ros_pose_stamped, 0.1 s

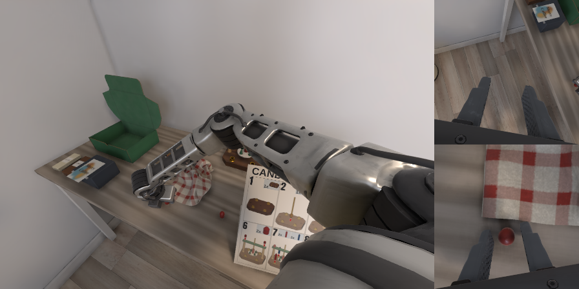R 512 -97 20, 26 -22 -94, -64 -77 0, 34. L 381 279 433, 56 0 -83, 0 -100 0, 40. Base. Head -36 37. Camera 110 -51 561, 64 -47 -61, -59 -81 0
right_pose: {position: {x: 0.5124, y: -0.0975, z: 0.0197}, orientation: {x: 0.927, y: -0.334, z: 0.163, w: 0.057}}
right_gripper: {position: 0.0340}
left_pose: {position: {x: 0.3806, y: 0.2791, z: 0.4325}, orientation: {x: -0.956, y: 0.000, z: -0.294, w: 0.001}}
left_gripper: {position: 0.0397}
base: {forward: 0.0000, left: 0.0000, turn_left: 0.000}
head: {pan: -0.626, tilt: 0.650}

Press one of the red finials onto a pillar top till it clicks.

right_pose: {position: {x: 0.5125, y: -0.0970, z: 0.0200}, orientation: {x: 0.926, y: -0.334, z: 0.164, w: 0.057}}
left_pose: {position: {x: 0.3805, y: 0.2791, z: 0.4325}, orientation: {x: -0.956, y: 0.000, z: -0.294, w: 0.001}}
head: {pan: -0.625, tilt: 0.650}
